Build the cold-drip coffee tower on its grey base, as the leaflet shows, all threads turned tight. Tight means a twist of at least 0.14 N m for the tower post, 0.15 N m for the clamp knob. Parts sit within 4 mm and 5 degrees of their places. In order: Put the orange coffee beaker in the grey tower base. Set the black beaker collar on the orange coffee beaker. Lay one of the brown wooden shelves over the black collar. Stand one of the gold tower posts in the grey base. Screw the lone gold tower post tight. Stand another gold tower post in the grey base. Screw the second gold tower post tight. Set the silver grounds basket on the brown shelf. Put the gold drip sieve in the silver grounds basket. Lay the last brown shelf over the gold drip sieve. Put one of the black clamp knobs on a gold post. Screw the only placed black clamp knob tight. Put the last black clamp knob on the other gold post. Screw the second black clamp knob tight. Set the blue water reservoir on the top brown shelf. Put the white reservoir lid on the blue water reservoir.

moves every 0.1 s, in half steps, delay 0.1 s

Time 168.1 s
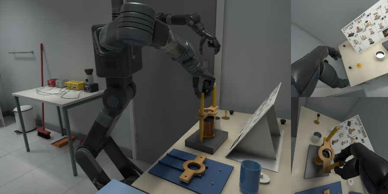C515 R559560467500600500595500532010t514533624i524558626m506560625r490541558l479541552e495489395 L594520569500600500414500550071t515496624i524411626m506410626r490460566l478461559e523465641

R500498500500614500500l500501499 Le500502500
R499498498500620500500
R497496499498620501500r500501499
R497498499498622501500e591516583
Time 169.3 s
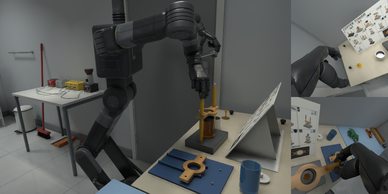C515 R559560467501600500510500400010t515533624i524557625m506559625r490542556l478542551e528484426 L594520569500600500414500550071t515496624i524411626m506410626r490460566l478461559e523465641

R497496499501492502500t501504499i499497499m500498499
R497496499500482500500t500499500i500501500m500501500r500499500e495488496
R496498500500464500500r500499500
R497498499502434499500t500498500i500501500m500501500
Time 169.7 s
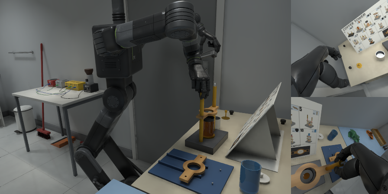C515 R559560467500600500515500401012t515532624i524558625m506560625r490543556l478542551e528484426 L594520569500600500414500550071t515496624i524411626m506410626r490460566l478461559e523465641

R496500498500406500500t500498500i500502500m500502500e461476454
R498498497500388500500t500496500i500503500m500504500
R496498498500382500500i499506500m500505500r500500503l500498504e430482425
R497498499500382500500m500503500r500499504l500499503
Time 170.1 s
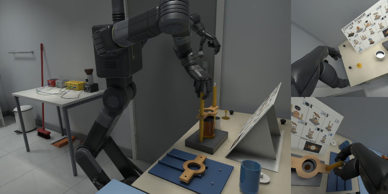C515 R559560467500600500564500423017t515530624i524561626m506563625r490542556l478542551e521480418 L594520569500600500414500550071t515496624i524411626m506410626r490460566l478461559e523465641

R497498499502382499500r500499507l501498506e409494422
R498500497502380499500
R498498497502384499500r500499504l501499504e414486446
R498498497502396499500r500500502l500500502
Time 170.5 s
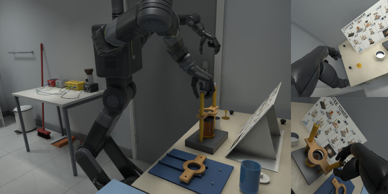C515 R559560468499600500600501490023t515528624i523566626m506566625r490541563l479539557e506478404 L594520569500600500414500550071t515496624i524411626m506410626r490460566l478461559e523465641

R497496499502410499500r500500502
R497498499502420499500l500500501e488444514
R502498499502436499500e507434531
R503496498502450499500e515450533
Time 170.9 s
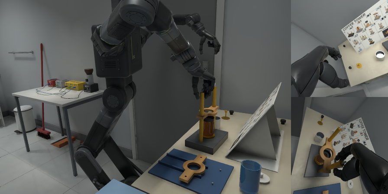C515 R558560468499600500586501551023t515528624i523566626m506566625r490540566l479539559e497472400 L594520568500600500414500550071t515496624i524411626m506410626r490460566l478461559e523465641

R503496498500460500500e503492505
R501498497499462498500
R499500498500460500500e486574462
R496500498500456500500e486590462
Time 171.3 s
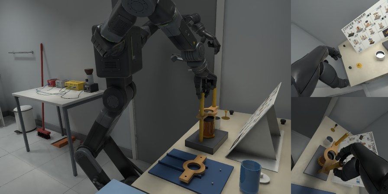C515 R559560468500600500567500574023t515528624i523566626m506566625r490540566l479539560e498468403 L594520569500600500414500550071t515496624i524411626m506410626r490460566l478461559e523465641

R498498497500440500500e496606470
R497498499500420500500e512602486
R497498499502426499500
R498498501502456499500
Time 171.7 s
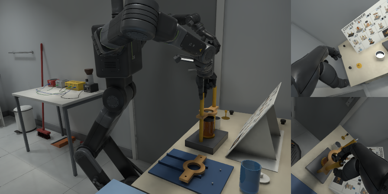C515 R559560467500600499542501591023t515528624i523566626m506566625r490540566l479539560e497487397 L594520568500600500414500550071t515496624i524411626m506410626r490460566l478461559e523465641

hold
hold
hold
Rt500502501i500496500m500497500
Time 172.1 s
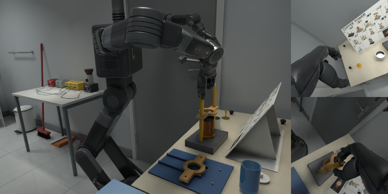C515 R559560467500600500516500599023t515528624i523566626m506566625r490540566l479539560e499491397 L594520569500600500414500550071t515496624i524411626m506410626r490460566l478461559e523465641

Rt500504501i500494500m500495500
Rt500505500i500494500m500495500
Rt500506500i500494500m500495500
R497498499500502500500t500502500i500494500m500495500
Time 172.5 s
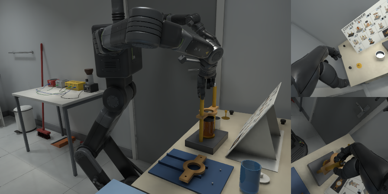C515 R559560467500600500516500599015t515531625i524561626m506562625r490540566l479539560e499491397 L594520569500600500414500550071t515496624i524411626m506410626r490460566l478461559e523465641

R497498499500506500500i500497500m500494500
R497500499500524500500t500507498i499497499m500498499
R499500498500544500500t501512496i499496498m500497497r500500498l500500498
R499500498500556500500t501512496i499496498r500500497l501500497e477462493
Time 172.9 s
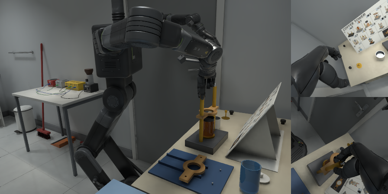C515 R559560468500600500522500598012t515531625i524557626m507559626r490540566l479539560e499490397 L594520569500600500414500550071t515496624i524411626m506410626r490460566l478461559e523465641

R499498498500560500500t502511497m499496498
R499498498499560498500i499495498m499495498r500500497l501501497e490442506
R498498501500560500500t502509498r500500497e490456503
R498498501500558500500e492488498
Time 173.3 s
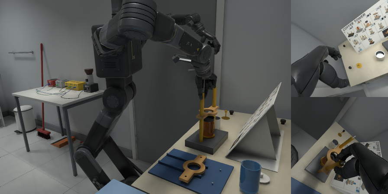C515 R559560467500600500557500582010t515534624i524558626m506560625r491540563l479539556e495482396 L594520569500600500414500550071t515496624i524411626m506410626r490460566l478461559e523465641

R498498501501560502500i499494498r499500497l500500498e492526491
R497498499502562499500t503511497i499494498m500495498l500500498e493548488
R497498499502566499500t503513496i498493498m500494498r500501497l500500498e499560491
R499498498500582500500l500501498e516560500
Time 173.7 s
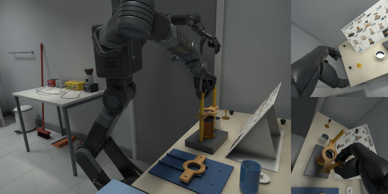C515 R559560467499600500583500555010t514533624i524558625m506559625r490540559l479540554e494484395 L594520568500600500414500550071t515496624i524411626m506410626r490460566l478461559e523465641

R500498500500598500500m500493497r500501498
R500498500500612500500i498492497r499501499e572526539
R500498500499618498500l500501499 Le500498500
R500498500498620501500
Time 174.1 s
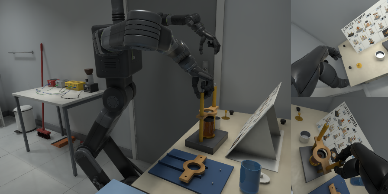C515 R559560467500600501600500499010t515534624i524558626m506559625r490541557l479541552e500493398 L594520569500600500414500550071t515496624i524411626m506410626r490460566l478461559e523465641

R500496500498622501500t503513496r500501499
R497498499498620501500e590516581
R497498499498620501500e581478589
R497498499499620503500e570438593
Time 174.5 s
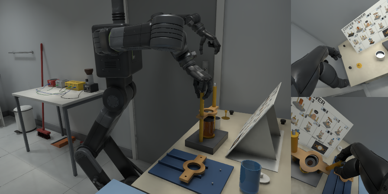C515 R559560467500600501570500429010t515533624i523558625m506559625r490542556l478542551e518495411 L594520569500600500414500550071t515496624i524411626m506410626r490460566l478461559e523465641

R497496499499616503500e554424587
R496496500498582501500e533442564
R496496500500542500500
R496496500501510502500
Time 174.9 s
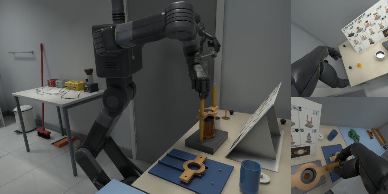C515 R559560467501600500507500400010t515534624i523558626m506559625r490542556l478542551e528484427 L595520569500600500414500550071t515496624i524411626m506410626r490460566l478461559e523465641

hold
Rt503509497i499494498m500496498r500501500
hold
Rt501505499i499496499m500498499
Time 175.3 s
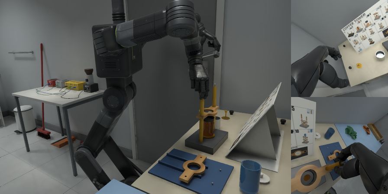C515 R559560467500600500503500400010t515533624i524558626m506559625r490543556l478542551e529483428 L594520568500600500414500550071t515496624i524411626m506410626r490460566l478461559e523465641

R497496499500498500500t500501500i500499500m500499500r500499500
R497498499500490500500t500499500i499500500m500501500
R497498499500476500500t500498500i499501500
R496498498500452500500t500498500i499502499m500502499
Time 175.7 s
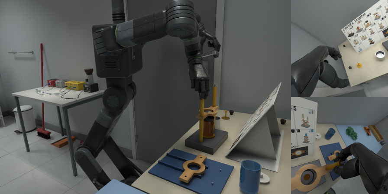C515 R559560468500600500507500400013t515532624i524560626m506561626r490542556l478542551e529483428 L594520569500600500414500550071t515496624i524411626m506410626r490460566l478461559e523465641

R498498497502418499500t500497500i500502499m500502499e472478468
R498498497502392499500t500496500i500506499m500505500r500499502l500499501
R496498498500378500500r500499506l501498505
R496498498499376498500i500503500m500502500r500499506l500499504e426484423
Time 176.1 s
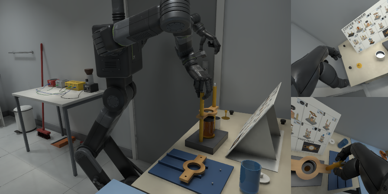C515 R559560467500600501558501419021t515529624i523565625m506565625r490541557l478541552e524479421 L594520569500600500414500550071t515496624i524411626m506410626r490460566l478461559e523465641

R496498498499376498500r500499503l500499503
R499498498502376499500r500500502l500500502e403490420
R497498499502374499500r500500502
R498498497502380499500l500500502e417482451
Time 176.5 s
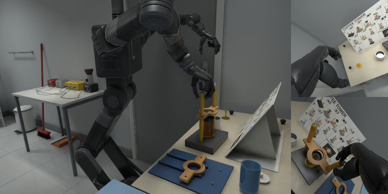C515 R559560468499600500597501476024t515528624i523567625m506566625r490540562l478540556e509477407 L594520569500600500414500550071t515496624i524411626m506410626r490460566l478461559e523465641

R498498497502394499500r500500502
R497498499502406499500r500500502l500500502e479436512
R500498500502422499500e502432531
R503496498502442499500l501500501e508454525
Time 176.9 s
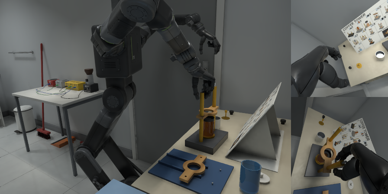C515 R558560468499600500585501553024t515528624i523566625m506566625r490541565l478540558e498471401 L594520568500600500414500550071t515496624i524411626m506410626r490460566l478461559e523465641

R505496497502458499500e502494503
R503496498499464498500
R499498498500462500500l500499501
R496500498500462500500e484580461
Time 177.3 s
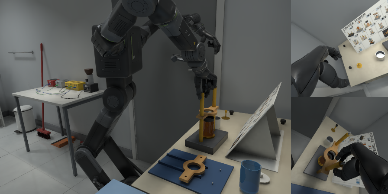C515 R559560468500600500566500575024t515528624i523566625m506566625r490541566l479540559e499467403 L594520569500600500414500550071t515496624i524411626m506410626r490460566l478461559e523465641

R496500498502460499500
R497500499500444500500e496590474
R498498501500422500500e512604486
R497498499500418500500
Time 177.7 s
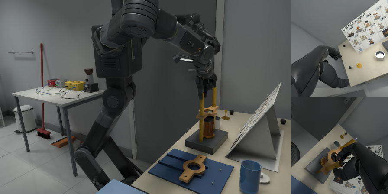C515 R559560467500600500540500592024t515528624i523566625m506566625r490541566l478539560e497482397 L594520568500600500414500550071t515496624i524411626m506410626r490460566l478461559e523465641

R499498498502446499500
hold
hold
hold
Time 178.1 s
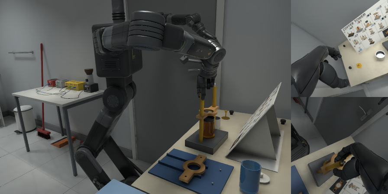C515 R559560467500600500509500600024t515528624i523566625m506566625r490541566l478539560e500493398 L595520569500600500414500550071t515496624i524411626m506410626r490460566l478461559e523464641

Rt500502500i500499500m500499500
Rt500505500i500495500m500495500
Rt500505500
R500498500500502500500t500505500i500495500m500495500
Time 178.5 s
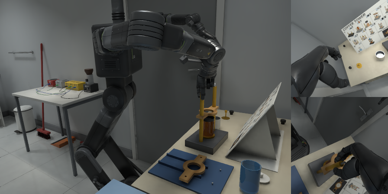C515 R559560467500600500510500600018t515531625i523564625m506563625r490541566l478539560e500493398 L594520569500600500414500550071t515496624i524411626m506410626r490460566l478461559e523464641

Rt499500500i500495500m500495500
R497498499500506500500t500499500i500495500m500495500
R497498499500524500500i500495500m500500499
R497498499500544500500t500507498i500499499m500499499l500500499
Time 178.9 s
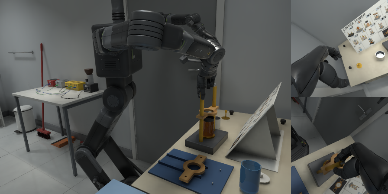C515 R559560467500600500512500599013t515530625i524559626m506559626r490541566l478539560e500492398 L594520569500600500414500550071t515496624i524411626m506410626r490460566l478461559e523464641

R497498499500558500500t501512497i499497498m500496498r500500498l501501498e472468489
R496498498500566500500r500500497l501501497
R497498499499568498500i499496499r500500497
R497498499500568500500t502508498m499495498r500500497l501500497
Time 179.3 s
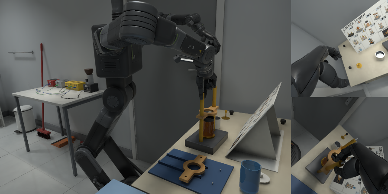C515 R559560467500600500549500587011t515533624i524559625m507559625r490541563l479540557e496488396 L594520568500600500414500550071t515496624i524411626m506410626r490460566l478461559e523465641

R498498501500564500500t502509497i499494498m499494497r500500497e488488496
R498498501501564502500t502511497m500493497r500500497l500500498e489526490
R498498501500566500500t502512496m500493497r500500497l500500498e493552488
R497498499500576500500l500500498
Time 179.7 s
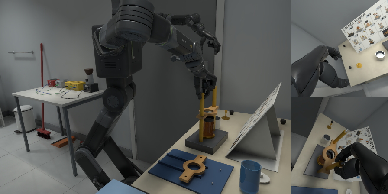C515 R559560467499600500580501560010t514533624i524558625m506559625r490540560l479540554e493485395 L594520569500600500414500550071t515496624i524411626m506410626r490460566l478461559e523465641

R497498499499586498500r500501497l500501498
R498498501499598498500i499494498l500501498
R500498500500608500500
R500496500502616499500r499501499l500501499e590514553
